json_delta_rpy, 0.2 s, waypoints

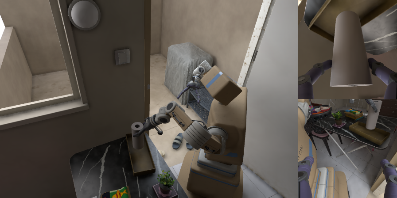R 288 -80 887, 6 88 -47, 99 -13 -10, 126, tips 0 -74 146, 0 74 147. L 492 299 862, 65 -5 -76, 8 100 1, 64, tips 0 46 146, 0 -35 146. Camera 122 1077 1742, 29 -74 -60, -93 -38 1

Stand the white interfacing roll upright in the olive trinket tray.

{"right": {"position": {"x": 0.5, "y": 0.3, "z": -0.1}, "rotation": {"roll": 0.1, "pitch": -0.8, "yaw": 0.0}}, "left": {"position": {"x": -1.1, "y": -5.0, "z": -5.1}, "rotation": {"roll": -0.2, "pitch": 0.2, "yaw": -0.6}, "grip": 0.40, "thumb": {"thumb_x": 0.0, "thumb_y": -11.2, "thumb_z": -0.8}, "index": {"index_x": 0.0, "index_y": 15.9, "index_z": -2.9}}}
